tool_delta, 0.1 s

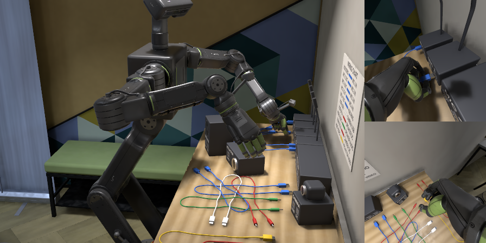R 219 505 1149, 38 84 39, 42 22 -88, 19, tips 15 30 125, 21 64 125, 4 64 125, -12 65 122, -27 67 109. L 502 765 1877, 42 91 -8, -23 1 -97, 4, tips 18 -33 107, 18 -59 109, 7 -45 63, -11 -43 56, -22 -42 51. Base. Camera 794, 0 35 94, 100 0 0

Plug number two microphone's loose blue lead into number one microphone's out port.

R500500500500500500501t500500500i500500500m500500500r500501500l500500500 L503500502500500500496t501485492i503515490m500501500r500500500l500500501
